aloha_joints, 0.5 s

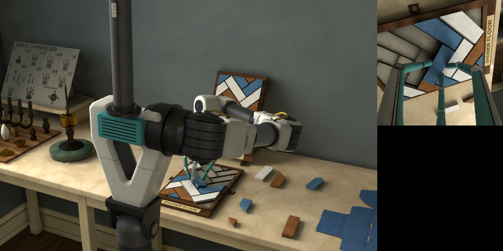R joints 74 21 -84 83 -97 88 104, 484 43 36, -14 8 -99, -72 67 16, 34, tips 0 -30 199, 15 14 197, -14 14 197. Torso joints 391. Base. Camera -945 -665 916, 82 42 -38, 46 -89 0
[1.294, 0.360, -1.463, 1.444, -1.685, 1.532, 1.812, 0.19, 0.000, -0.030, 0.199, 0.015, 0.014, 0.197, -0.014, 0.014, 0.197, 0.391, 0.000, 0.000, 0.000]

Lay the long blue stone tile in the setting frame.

[1.290, 0.363, -1.465, 1.446, -1.689, 1.528, 1.811, 0.11, 0.000, -0.014, 0.196, 0.008, 0.004, 0.194, -0.008, 0.005, 0.194, 0.391, 0.000, 0.000, 0.000]
